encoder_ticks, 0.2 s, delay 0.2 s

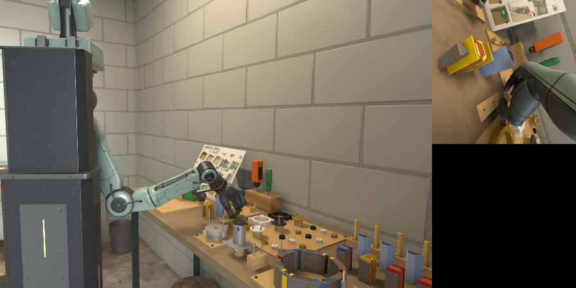R joints 86 16 99 22 -73 -63, 198 -607 11, -15 -40 -90, 88 -48 7, 9, tips 23 37 129, 24 76 130, 8 53 89, -14 49 79. Torso joints 644. Base. Camera -1029 -437 431, 99 -6 -9, -6 -100 1
3024,2229,3172,2302,1216,1327,9,23,37,129,24,76,130,8,53,89,-14,49,79,644,0,0,2048

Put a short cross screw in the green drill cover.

3024,2229,3170,2302,1218,1326,1,23,43,129,24,71,130,8,53,90,-14,49,80,644,0,0,2048
